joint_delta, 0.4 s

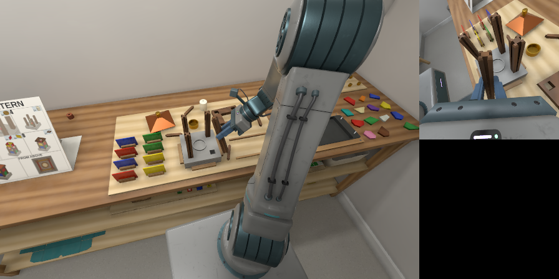R joints 31 19 1 127 46 63 -124, 416 -38 146, 10 69 -72, 89 -38 -24, 19. Torso joints 527. Camera -4 128 682, 60 -18 -78, -29 -96 0

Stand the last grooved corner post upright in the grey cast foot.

R544525535500540587317490
